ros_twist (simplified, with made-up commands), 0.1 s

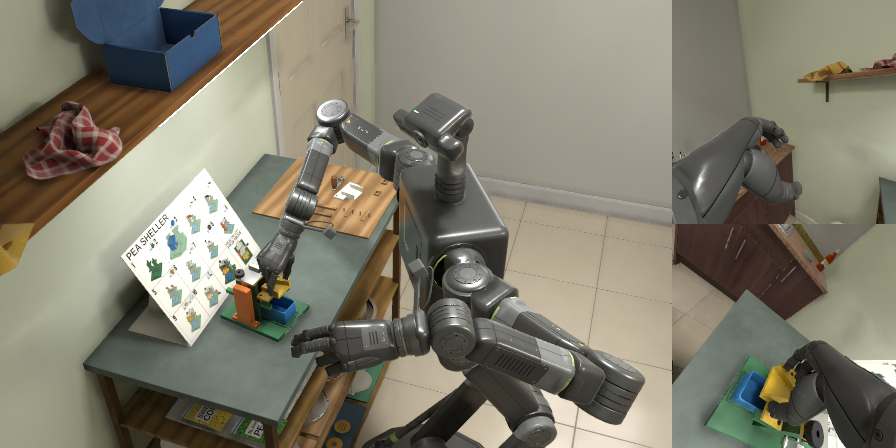R 371 -184 129, 12 -10 -99, 66 75 0, 31, tips 15 15 124, 15 77 126, 6 45 63, -10 43 56, -22 41 51. L 333 420 508, 61 -45 -65, -80 -35 -50, 61, tips 15 -8 124, 24 -85 125, 6 -85 125, -10 -40 66, -21 -39 59. Base. Camera 406 1268 1382, -11 -80 -59, -99 16 -3

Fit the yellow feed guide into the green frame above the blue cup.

right_twist: {linear: {x: -0.004, y: -0.006, z: 0.000}, angular: {x: -0.05, y: -0.07, z: 0.02}}
right_gripper: {position: 0.015}
right_thumb: {thumb_x: 0.000, thumb_y: 0.000, thumb_z: 0.000}
right_index: {index_x: 0.000, index_y: 0.000, index_z: 0.000}
right_middle: {middle_x: 0.000, middle_y: 0.000, middle_z: 0.000}
right_ring: {ring_x: 0.000, ring_y: 0.000, ring_z: 0.000}
right_little: {little_x: 0.000, little_y: 0.000, little_z: 0.000}
left_twist: {linear: {x: 0.000, y: 0.000, z: 0.000}, angular: {x: 0.00, y: 0.00, z: 0.00}}
left_gripper: {position: 0.062}
left_thumb: {thumb_x: 0.000, thumb_y: 0.000, thumb_z: 0.000}
left_index: {index_x: 0.000, index_y: 0.000, index_z: 0.000}
left_middle: {middle_x: 0.000, middle_y: 0.000, middle_z: 0.000}
left_ring: {ring_x: 0.000, ring_y: 0.000, ring_z: 0.000}
left_little: {little_x: 0.000, little_y: 0.000, little_z: 0.000}
cmd_vel: {linear: {x: 0.000, y: 0.000}, angular: {z: 0.00}}
